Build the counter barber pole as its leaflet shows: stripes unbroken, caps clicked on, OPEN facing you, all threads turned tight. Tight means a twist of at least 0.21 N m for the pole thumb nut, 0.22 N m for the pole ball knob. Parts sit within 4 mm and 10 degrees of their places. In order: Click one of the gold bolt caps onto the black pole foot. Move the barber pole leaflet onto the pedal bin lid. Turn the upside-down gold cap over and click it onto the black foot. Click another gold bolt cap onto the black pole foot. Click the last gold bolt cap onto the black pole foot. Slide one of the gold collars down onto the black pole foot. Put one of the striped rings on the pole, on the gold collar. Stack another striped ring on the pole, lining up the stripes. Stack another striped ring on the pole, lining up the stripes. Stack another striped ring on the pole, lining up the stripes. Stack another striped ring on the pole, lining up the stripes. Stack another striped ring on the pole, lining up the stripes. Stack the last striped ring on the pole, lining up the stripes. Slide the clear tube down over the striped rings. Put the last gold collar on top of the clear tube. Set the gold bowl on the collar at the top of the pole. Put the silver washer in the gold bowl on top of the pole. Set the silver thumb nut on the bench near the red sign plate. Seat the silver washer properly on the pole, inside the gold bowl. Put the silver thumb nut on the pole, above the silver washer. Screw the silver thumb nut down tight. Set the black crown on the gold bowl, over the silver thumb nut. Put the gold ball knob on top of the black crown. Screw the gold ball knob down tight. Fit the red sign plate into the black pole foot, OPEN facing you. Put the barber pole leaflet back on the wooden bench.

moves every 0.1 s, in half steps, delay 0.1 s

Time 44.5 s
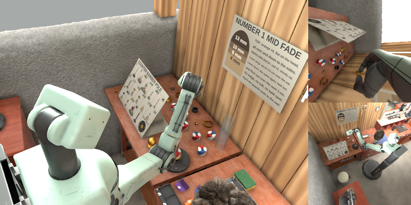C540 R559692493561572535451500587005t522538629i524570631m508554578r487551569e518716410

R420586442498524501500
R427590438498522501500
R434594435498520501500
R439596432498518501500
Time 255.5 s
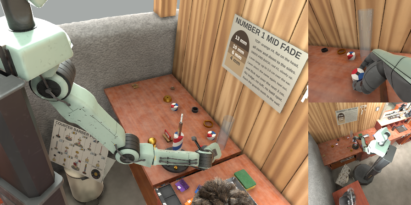C540 R580764463477579557592500538024t519525648i520585650m508553580r487550572e483701409

R500474500
R499472501m500501497r500501497
R500476500
R500486500
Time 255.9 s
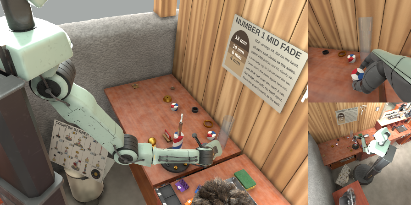C540 R580759463477579557592499538024t519525649i520585650m508553576r487551569e482702409

Rr500501499
hold
hold
R500484497500502500500
R502466496500504500500
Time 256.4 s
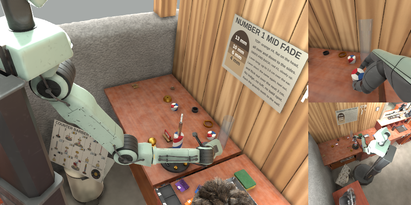C540 R580758463477579557593500538025t519525649i520585650m508554576r487552567e482702409

R499444493500508500500
R497426491500514500500
R496410490500518500500
R493402490501520501500
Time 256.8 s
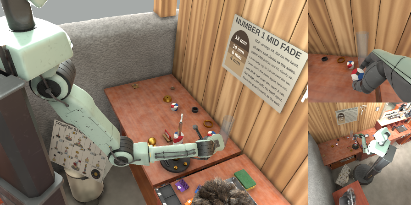C540 R580744461482579558595499530025t519525649i520585650m508554576r487552567e477705409

R489400488501524501500
R483400488501528501500
R476400489500530500500
R469402490500534500500
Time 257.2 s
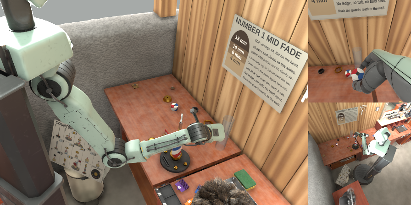C540 R577719458497579561600499507025t519525649i520585650m508554576r487552567e469709409

R464406490501538501500
R455406493500544503500
R445406494500550503500
R437408494500554500500
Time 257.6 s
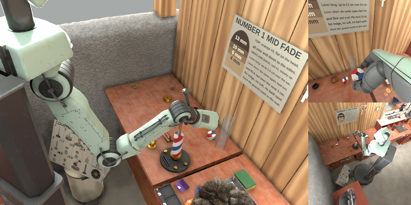C540 R568698456517579559596500472025t519525649i520585650m508554576r487552567e463711413

R432416492499554501500
R432422492500552503500
R430430492500546503500
R427440489499540501500
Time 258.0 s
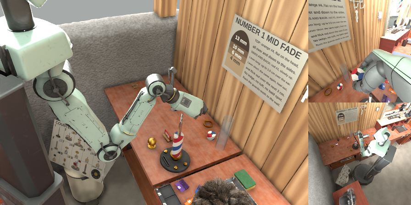C540 R555682453537578550580500440025t519525649i520585650m508554576r487552567e462710419

R430468483499524501500
R438498481
R464518485
R489524494
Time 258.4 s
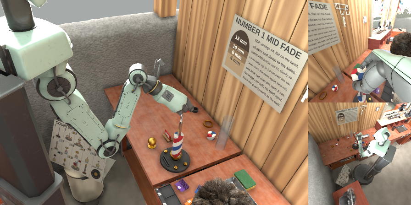C540 R541677449545578544570500429025t519525649i520585650m508554576r487552567e459711423

R501518501
hold
hold
hold
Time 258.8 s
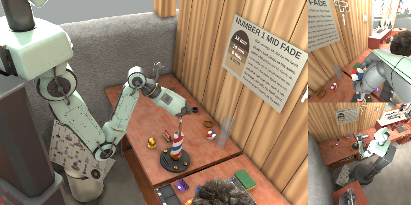C540 R541680449544579544571500429025t519525649i520585650m508554576r487552567e455712421

R497510500
R499522501
R499528501
R500532500
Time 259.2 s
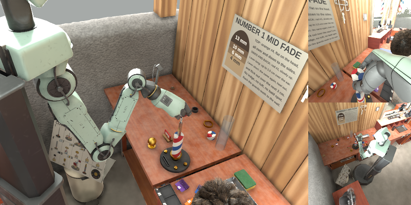C540 R541683449544579544571500429025t519525649i520585650m508554576r487552567e453713420

R499540499500498500500
R499548499
R500544500
R500534500
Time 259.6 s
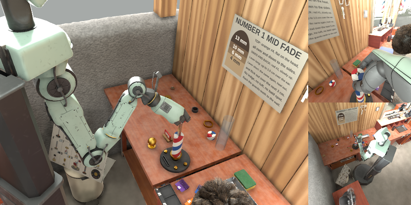C540 R541693449543579544571500430025t519525649i520585650m508554576r487552567e443715414

R500530500
R500528500
R499528499
R497530500
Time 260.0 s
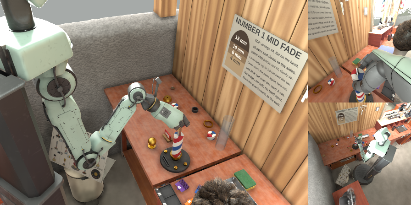C540 R541700449543579544571500430025t519525649i520585650m508554576r487552567e438716410

R500530500
R500528500
R500528500
R499530499
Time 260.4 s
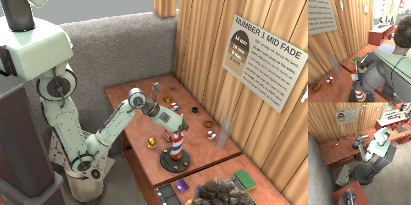C540 R541706449543579544571500430025t520526649i520585650m508554576r487552567e435717408

R499528499
R500528500
R499530501
R499528501
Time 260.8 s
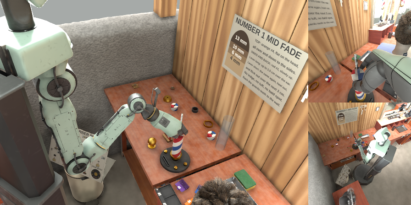C540 R541713449543579544571500430025t520526649i520585650m508554576r487552567e430717405

R499526499
R499520499
R500510500
hold
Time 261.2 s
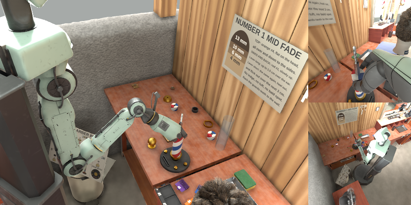C540 R540717449543579544571500430025t520526649i520585650m508554576r487552567e427717404

hold
Rt500505499i500495499
Rt499500500i500499500
Rt500499500i500501500
hold
R500502500t500499500i500501500
Rt500499500i500501500
Rt500495500i500505500m500500501r500500501
Rt500494500i500506500m500499506r500498505
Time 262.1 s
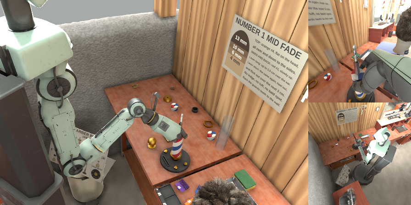C540 R540718449543579544571500430028t520523649i519588650m508554576r487552567e427717404

Ri500505500m500500507r500497508
Rt500498500m500500507r500497508
Rm500500507r500499506
Rm500499506r500500504
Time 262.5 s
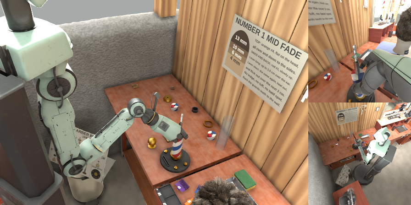C540 R540718449543579544571500430036t519518649i519594650m508553584r487548576e427717404

R500490500
R500476500
R500458500r500500501
R500438500500502500500
